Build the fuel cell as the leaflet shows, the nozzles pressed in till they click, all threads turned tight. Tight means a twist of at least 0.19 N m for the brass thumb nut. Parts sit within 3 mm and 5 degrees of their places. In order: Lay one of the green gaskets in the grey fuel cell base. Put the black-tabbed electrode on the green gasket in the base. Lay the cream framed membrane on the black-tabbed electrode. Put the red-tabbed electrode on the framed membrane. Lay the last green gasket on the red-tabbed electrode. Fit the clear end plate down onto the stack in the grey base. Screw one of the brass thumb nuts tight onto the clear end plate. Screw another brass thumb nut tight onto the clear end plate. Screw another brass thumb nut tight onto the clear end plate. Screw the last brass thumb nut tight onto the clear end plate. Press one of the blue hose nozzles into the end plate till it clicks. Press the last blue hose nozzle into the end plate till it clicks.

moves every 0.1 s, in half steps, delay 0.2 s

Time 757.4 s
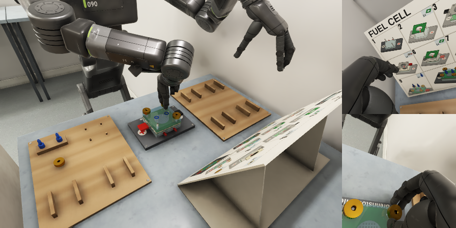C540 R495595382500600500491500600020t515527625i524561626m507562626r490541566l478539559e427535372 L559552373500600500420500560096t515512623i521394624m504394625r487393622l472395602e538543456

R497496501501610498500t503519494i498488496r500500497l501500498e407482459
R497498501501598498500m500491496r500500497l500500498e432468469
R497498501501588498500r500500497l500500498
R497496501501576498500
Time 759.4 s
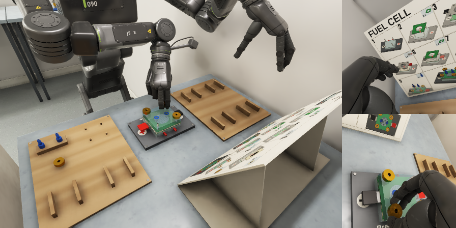C540 R495596382501600501486501401017t516530625i525561626m506562625r490543556l478541551e427540373 L559552373500600500420500560096t515512623i521394624m504394625r487393622l472395602e538543456

R494498501500502500500
hold
R496498502500498500500t501516496i498490497m500495498
R496498502500490500500t500506499i499496499m500498500
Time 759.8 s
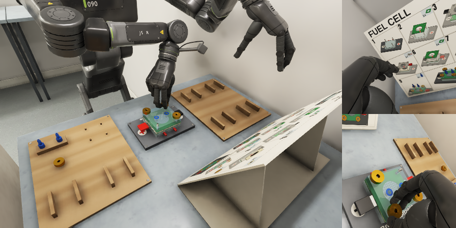C540 R495596382501600500461501408017t516530625i525561626m506562625r490543556l478541551e432538377 L558552373500600500420500560096t515512623i521394624m504394625r487393622l472395602e538543456

R497498501500476500500t500499500i500501500m500501500
R497498501500442500500e476458467
R497498501498406499500t499498500i500501500m500502500
R497498501498384499500t499498500i500502500m500502500
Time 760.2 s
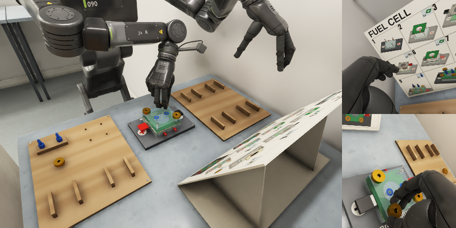C540 R495596382501600500468500405019t517529625i525563627m506563625r490543556l478541551e431538376 L559552373500600500420500560096t515512623i521394624m504394625r487393622l472395602e538543456

R497498501500380500500t499495499i499506499m500505499r500500501l500500501
R497496501500378500500t499497500i499506499m500505500r500498504l500500503
R497496501501378498500t499499499i499503499m500503500r500499503l500499503e414462456
R497496501499380497500m500500501r500498506l501498505
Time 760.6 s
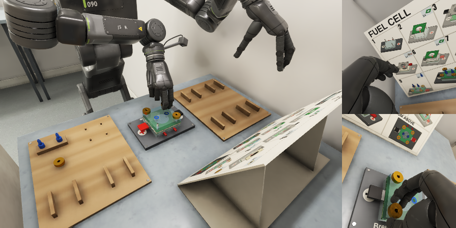C540 R495596382500600500538500407025t516526625i525566626m506566625r490543556l478542551e419529365 L558552373500600500420500560096t515512623i521394624m504394625r487393622l472395602e538543456

R497498501499384497500t500501500i500499500l500499503
R497498501501404498500i500499500r500500504l500500503e466456487
R500496500501430498500r500500502l500500502
R500494500501444498500r500500502
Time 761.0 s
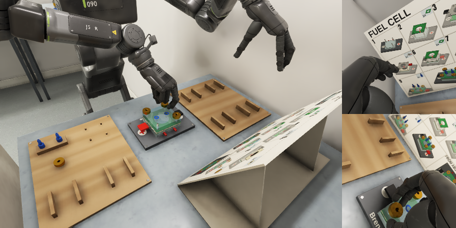C540 R495596382500600500594500466029t515525624i524569625m506568625r490540562l478540556e404522358 L558552373500600500420500560096t515512623i521394624m504394625r487393622l472395602e538543456

R500496500501448498500r500500502l501500501
R501496498499448497500r500500502l501500501
R501496498498448499500
R498498499498450499500l500499501e488550497
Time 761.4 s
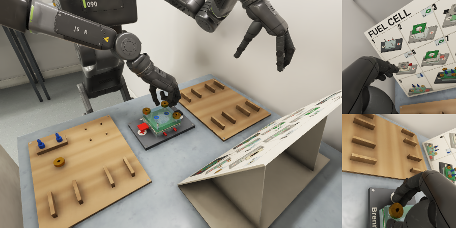C540 R495596382500600500600500509028t515525625i524568625m506568626r490540565l478540558e403513358 L558552373500600500420500560096t515512623i521394624m504394625r487393622l472395602e538543456

R496498502500448500500e487576498
R496500502500448500500e492584504
R499498502498436499500e507586514
R497498501498418499500e534582525
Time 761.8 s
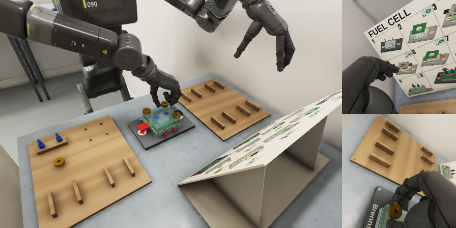C540 R495596382500600500590500543028t515525625i524568625m506568626r490540566l478539559e402520357 L558552373500600500420500560096t515512623i521394624m504394625r487393622l472395602e538543456

R497498501500398500500
R499498502500386500500
R499498504498380499500
R498500503498380499500
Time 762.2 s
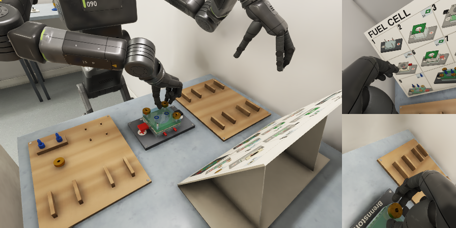C540 R495596381500600500556500583028t515525625i524568625m506568626r490540566l478539560e408535362 L558552373500600500420500560096t515512623i521394624m504394625r487393622l472395602e538543456

R498498503497392501500e611476572
R496496502497434501500
hold
hold
